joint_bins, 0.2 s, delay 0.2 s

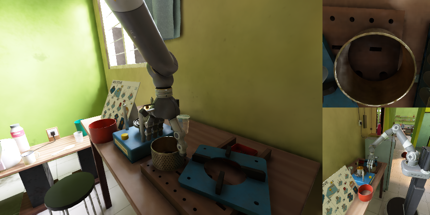R joints 39 41 36 105 -46 53 -82, 588 -104 120, 0 0 -100, 15 99 0, 144, tips 0 -85 176, 30 83 179, 0 83 178, -30 83 178. Torso joints 925. Base. Camera 233 -449 400, 67 69 -28, 70 -71 -7

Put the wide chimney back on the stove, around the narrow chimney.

127 129 127 128 128 127 129 241 128 128 128 128 128 128 128 128 128 128 128 128 128 128 128 128
